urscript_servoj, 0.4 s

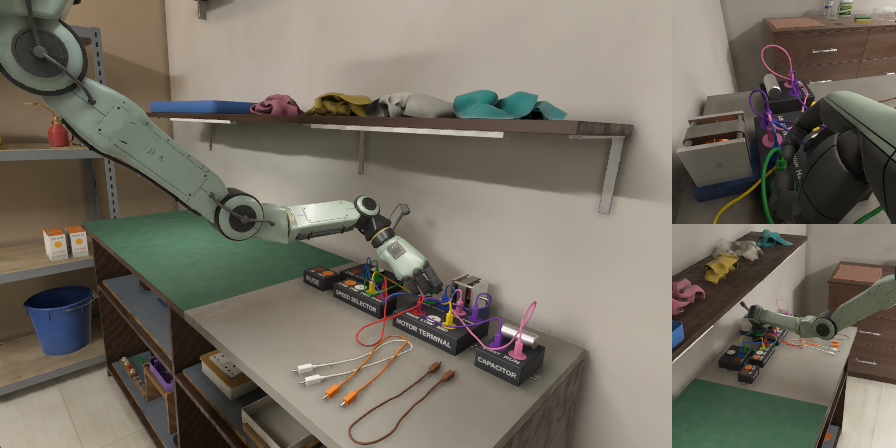R joints 9 42 50 132 78 -54, 783 -278 67, 50 -29 -82, -48 -88 1, 0, tips 22 43 129, 28 68 131, 8 54 76, -13 52 68. Torso joints 614. Base. Camera -25 -810 468, 65 72 -25, 75 -66 3
servoj([0.1521, 0.7263, 0.8709, 2.2982, 1.3603, -0.9338])
rq_move(255)
set_thumb([0.022, 0.043, 0.129])
set_index([0.028, 0.068, 0.131])
set_middle([0.008, 0.054, 0.076])
set_ring([-0.013, 0.052, 0.068])
set_torso([0.614])
set_base([0.000, 0.000, 0.0000])

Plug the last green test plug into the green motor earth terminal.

servoj([0.1525, 0.7281, 0.8468, 2.2959, 1.3459, -0.9153])
set_thumb([0.023, 0.051, 0.126])
set_index([0.026, 0.060, 0.127])
set_middle([0.008, 0.053, 0.076])
set_ring([-0.013, 0.052, 0.067])
set_base([0.000, 0.000, -0.0001])
